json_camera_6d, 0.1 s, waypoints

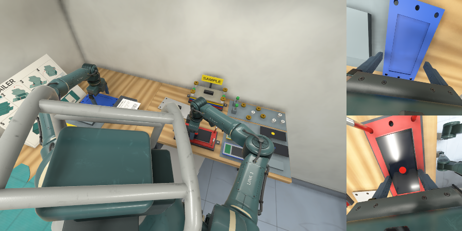R 109 86 922, -2 63 77, -31 73 -61, 71. L -436 -103 1047, -3 63 77, 31 -73 61, 110. Base. Camera 1654, 2 -63 -77
{"right": {"position": [0.109, 0.086, 0.922], "rotation": [0.950, 0.256, -0.180, -0.312, 0.731, -0.606], "gripper": 0.071}, "left": {"position": [-0.436, -0.103, 1.047], "rotation": [-0.950, -0.256, 0.176, 0.310, -0.731, 0.608], "gripper": 0.110}, "base": [0.000, 0.000, 0.000]}

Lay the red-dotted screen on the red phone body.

{"right": {"position": [0.109, 0.086, 0.922], "rotation": [0.950, 0.256, -0.180, -0.313, 0.731, -0.607], "gripper": 0.081}, "left": {"position": [-0.436, -0.103, 1.047], "rotation": [-0.948, -0.260, 0.182, 0.316, -0.729, 0.607], "gripper": 0.110}, "base": [0.000, 0.000, 0.000]}
